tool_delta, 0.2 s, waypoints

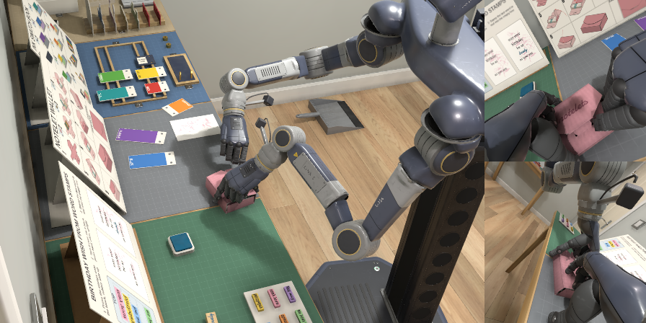R 45 1218 1369, -9 95 -29, 16 -27 -95, 49, tips 15 3 124, 15 90 126, 6 43 75, -10 40 66, -21 39 60. L 46 1231 1265, -7 99 15, 92 0 40, 73, tips 16 12 123, 15 -107 123, 6 -44 73, -10 -40 66, -22 -39 59. Base. Camera 2055, 3 66 75, 100 -5 0

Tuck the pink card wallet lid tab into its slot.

R501500501500500500501t501500500i500501499m500500500r500500499l501499500 L501500497500499500499t501499500i500501500m500501500r500500499l500501499 B501500500
